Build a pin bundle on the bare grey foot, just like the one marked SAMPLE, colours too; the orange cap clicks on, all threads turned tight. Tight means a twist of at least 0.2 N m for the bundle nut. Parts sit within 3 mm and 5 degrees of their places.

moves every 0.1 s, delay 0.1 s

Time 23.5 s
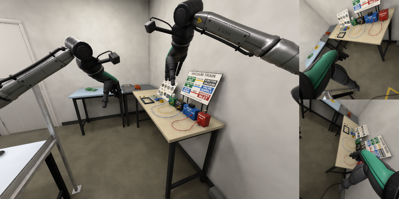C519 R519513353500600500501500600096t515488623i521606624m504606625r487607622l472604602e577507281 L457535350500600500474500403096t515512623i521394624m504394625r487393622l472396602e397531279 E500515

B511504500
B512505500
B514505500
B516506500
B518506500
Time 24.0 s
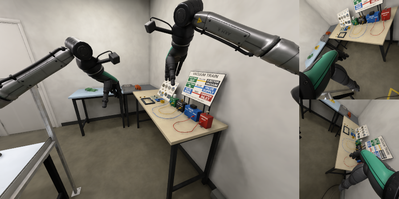C519 R519513353500600500501500600096t515488623i521606624m504606625r487607622l472604602e577507281 L457535350500600500474500403096t515512623i521394624m504394625r487393622l472396602e397531279 E500515

B519507500
B521508500
B522508500
B523508501
B525509501
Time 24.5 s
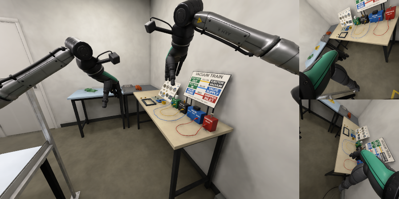C519 R519513353500600500501500600096t515488623i521606624m504606625r487607622l472604602e577507281 L457535350500600500474500403096t515512623i521394624m504394625r487393622l472396602e397531279 E500515

B527510500
B528510500
B528511500
B530511500
B531512500
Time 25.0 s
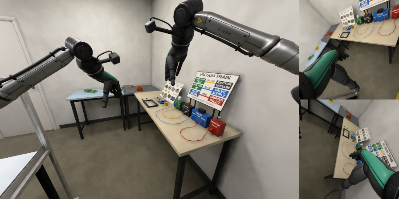C519 R519513353500600500501500600096t515488623i521606624m504606625r487607622l472604602e577507281 L457536350500600500474500403096t515512623i521394624m504394625r487393622l472396602e397531279 E500515

B533512500
B534512500
B535512500
B535513500
B536514500
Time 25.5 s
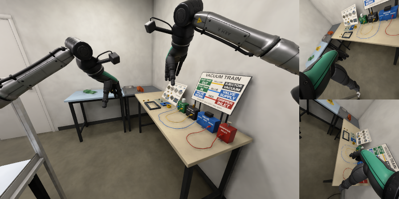C519 R519513353500600500501500600096t515488623i521606624m504606625r487607622l472604602e577507281 L457535350500600500474500403096t515512623i521394624m504394625r487393622l472396602e397531279 E500515

B537514501
B538514501
B539515500
B540515500
B541515500
